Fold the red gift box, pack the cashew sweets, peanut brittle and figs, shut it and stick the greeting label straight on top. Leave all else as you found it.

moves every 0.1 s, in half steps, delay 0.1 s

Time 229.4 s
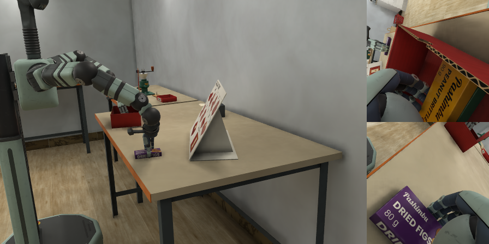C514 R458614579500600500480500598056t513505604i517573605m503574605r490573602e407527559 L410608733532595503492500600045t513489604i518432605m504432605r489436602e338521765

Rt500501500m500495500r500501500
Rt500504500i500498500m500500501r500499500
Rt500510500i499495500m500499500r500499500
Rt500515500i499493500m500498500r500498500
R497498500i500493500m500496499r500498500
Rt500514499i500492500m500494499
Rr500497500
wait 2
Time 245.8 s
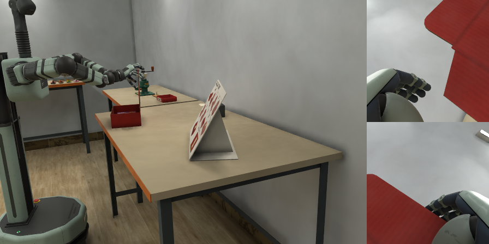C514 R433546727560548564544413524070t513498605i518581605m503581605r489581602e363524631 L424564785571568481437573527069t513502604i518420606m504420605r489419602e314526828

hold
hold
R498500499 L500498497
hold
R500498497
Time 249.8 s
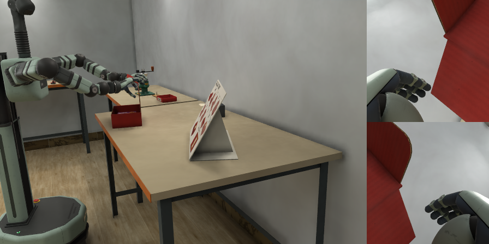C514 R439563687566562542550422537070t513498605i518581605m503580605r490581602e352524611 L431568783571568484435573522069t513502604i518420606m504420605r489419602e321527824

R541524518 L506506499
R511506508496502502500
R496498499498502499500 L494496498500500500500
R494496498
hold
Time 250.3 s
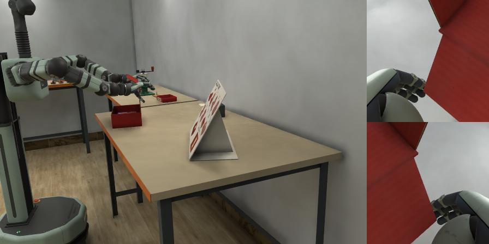C514 R449569689564568536556427539070t513498605i518581605m503580605r490581602e358525619 L433570782572568485435573520069t513502604i518420606m504420605r489419602e323528823

hold
hold
hold
R496498502
hold
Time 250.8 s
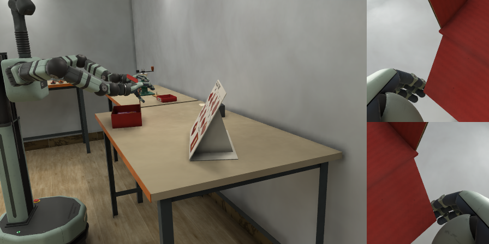C514 R449569690564568536556427539070t513498605i518581605m503580605r490581602e358525619 L433570782572568485435573520069t513502604i518420606m504420605r489419602e323528823

R497498500
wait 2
R504500518 L508500476
R509502534 L515500456500498500500
R501504528502502501500 L507502463499494502500
R488502516503508502500 L492502477496490502500
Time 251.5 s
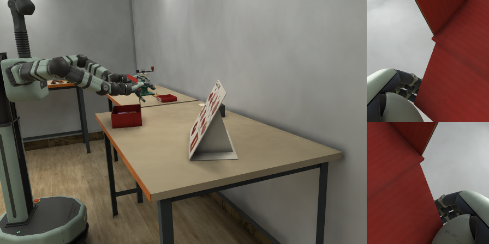C514 R450570693564568536556427539070t511498605i518581605m503580605r490581602e360525622 L434570777572568485435573520070t511502604i518420606m504420605r489419602e326528820

R479502512506516505500t505501500 L481502481493484502500t507499501
R473506510508524506500 L476504485490476503500t509498502
R468506509510530507500 L473506485488470503500t511497502
R466508509511532508500t513502502 L469508485485468504500t514496503
R463510513515528506500t515501502 L468510479483474503500t516496503
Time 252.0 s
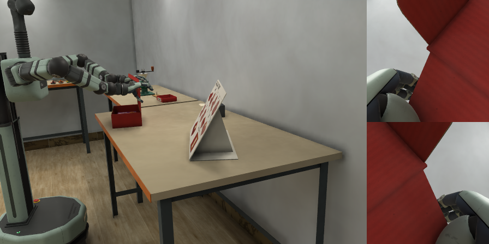C514 R446570693566570528565428525070t504498603i518581605m503580605r490581602e359525622 L430570776572570494431572504071t501504603i518420606m504420605r489419602e326528820

R464508515516522505500 L468512476482480501500t516498502
R467508518518516506500t509501501 L474510471481486499500t517499501
R471506523520510507500t505501500 L479508467480490497500t514500500e512522494
R476506529522502507500 L486506462476498499500t510501499
R481504533525494506500t501500500 L492506460471506499500
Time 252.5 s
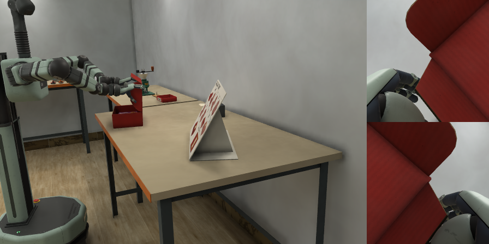C514 R437572697566570528572431503069t518499605i518581605m503580605r490581602e360527623 L423572770572570494431570481068t518500605i518420606m504420605r489419602e327531820

R487502535525488506500t500499500e504524501 L500504463472512497500t505501499
R492502531524486505500t500499500e504524501 L504500471477514498500t503502500
R495500516515492503500t501498499e502512504 L502500484487508498500t502502500
Rt501498499e502502504 Lt501501500
Rt502498499 Lt500501500
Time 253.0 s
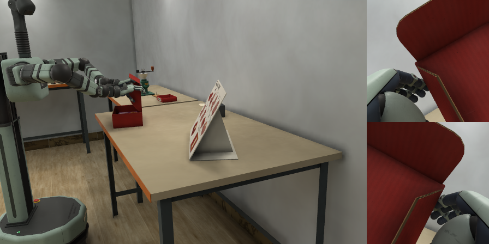C514 R435574705559566547576435496068t513500605i518581605m503580605r490581602e360531623 L424573761571566474429565472070t521502605i517420606m504420605r489419602e328534819

Rt502498500 Lt499501500
Lt497501499i501500499
Lt495500500i501499500
Lt495495501i501502501m500501500
Lt497492501i500503501m500502500
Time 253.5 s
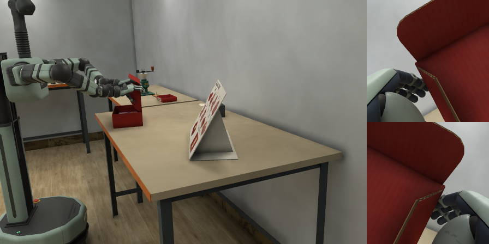C514 R435573705559566547576435496070t513498604i517581605m503580605r490581602e360531623 L423573761571565474430565472070t516503604i517420605m504420605r489419602e328534819

hold
Lt500494500i501504500
R496500502501498496500 L494502498501502498500t501498500i501502500
R489504502501496488500 L488506496503506490500t501500500m500499500
R482508501500496483500 L482508494505510484500t501502500i501500500
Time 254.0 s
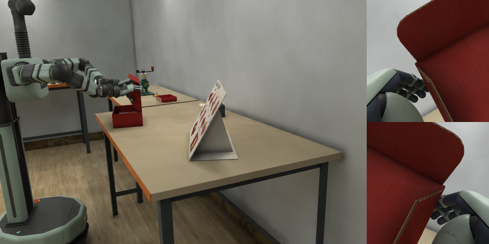C514 R434573705559565548575434496070t513498604i517581605m503580605r490581602e361531623 L423573761571565473430566472062t512496605i517421606m504421605r489419602e328535819

R479510502500496480500 L480510493505512484500t501503500
R479512502500494480500 L480512493506512482500t501503500
R480514500499494482500 L482514491506510482500t501503500i501501500m500499500
R480516500499494482500i502498500 L483516490506508482500
R480518503500492480500 L481516489509508482500t501502500
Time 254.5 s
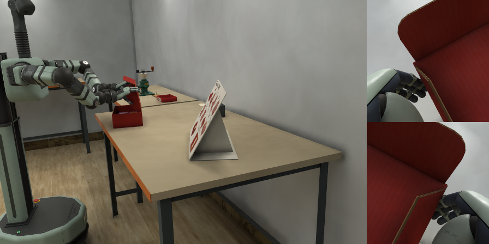C514 R430575705568553552562422498071t513498604i517583605m503580605r490581602e362538626 L419575760579552469441578481066t511498605i515418605m504420605r489419602e329542817

R480520503498490479500i502496501 L481520489509510482500
R476526505495488476500t501500500i502495501 L480526487510514480500
R474532505495486476500i502494502e496552512 L478530486513516480500
R475534507494486478500i503493502e487556500 L479532485513516482500t502499500i504505502m500501500e498540489
R478532506491486481500i503492502e487548498 L482532484515514486500t502498500i504506502e492538494
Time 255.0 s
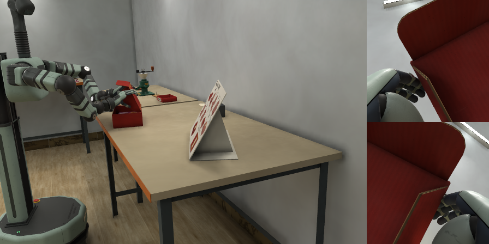C514 R425579704571540558547412503072t513498604i516584604m503580605r490581602e362547628 L414579760585539465455589490069t511500605i514416604m503420605r489419602e329549815

R484528508486488485500i504491502e488534496 L486526485517512490500t502498500i504507502e492528497
R488522509481490486500t501499500e490520493 L492520484520514493500e497510500
R491516506476484489500i504492502e493498485 L494514488525518496500t501500500
R495512504473480493500e495478479 L496510492529522501500t501501500i505506502
R494506498472480494500t501501500i503496501m500501500e500466483 L494506498530522503500t501501500i504503501
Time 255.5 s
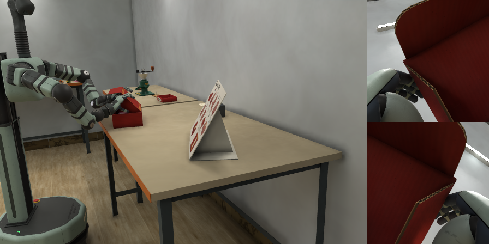C514 R421584704570536562532407517070t513497604i518578606m503580605r490581602e358554625 L410584759585535460465593507067t511499605i514418605m503421605r489419602e327554816

R492504497470480493500i502499500 L491504498530522503500t501500500m500502500r500508500
R495502496470480497500 L493502500531520505500
R498500493468482499500t501501500i501502500 L496498502531518508500t501503500i502499500m500498500r500499500
R499498492468482499500i501503500 L498498503532518511500i502499500
R498498493477488501500t499500500i501503500 L496498502521514508500m500498500
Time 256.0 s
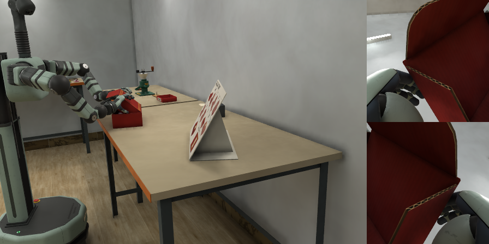C514 R420585703559550564523414546068t514498604i520576606m503581605r490581602e358542620 L409585760575549455466586537066t512500605i516420605m503422605r489425602e325542820

Ri500503500 L497500500510506503500i502499500
R498498499 L497500500504500501500
Ri499502499
hold
Ri498501499 L498498499
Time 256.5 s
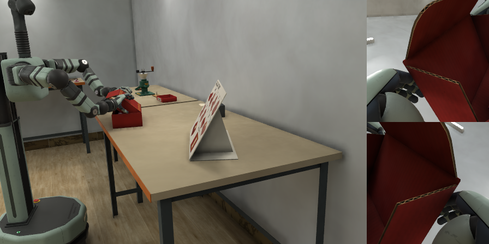C514 R420585702556556561521419555070t513498604i520580606m503581605r490581602e358537619 L409585760570556456465581547071t513502605i518419605m503419605r489420602e325537821

R497498498497498500500 L497498500503502500500i501501500
R496496495493496500500i498500500 L497496500507504500500
R498496493484490501500 L496494502516510505500
R499494494477486501500 L496496502522514507500
R500494497483490500500 L498496503516510505500
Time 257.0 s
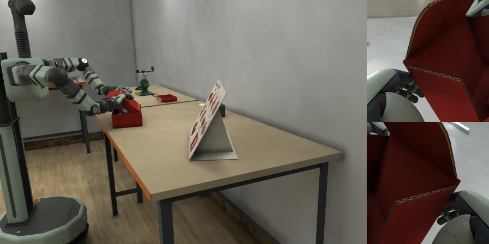C514 R420585701552562559518424563070t513498604i518581605m503581605r490581602e358531618 L408584761566561457466576556070t513502605i518419605m503419605r489420602e325531822

hold
R498500499
hold
Li500501501
hold
L497498498
R497498498 L496498499i499502500
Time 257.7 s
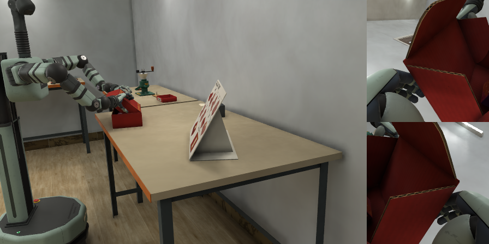C514 R420585701551565557516428567070t513498604i518581605m503581605r490581602e358530618 L408584761564564458467573560071t513502605i518419606m503419605r489420602e325530822

hold
hold
hold
R502476494495504514500
R507452488489510524500 L498498499502500501500
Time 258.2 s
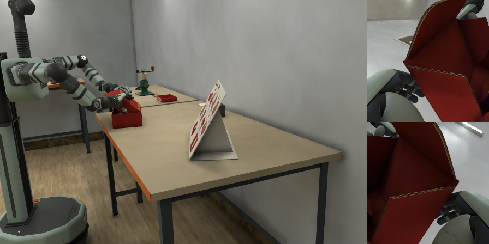C514 R420583700548568556520430568070t513498604i518581605m503581605r490581602e357527617 L408584761564564458466572560070t513502605i517420606m503419605r489420602e324529822

R503442492487514530500 L497496500505502504500i501500500
R498444499486514532500 L497494500508504509500
R494446508486514529500 L497494500510506513500i501499500
R489448514486514529500 L499492502512506514500
R486454522486514532500 L499492502513506512500
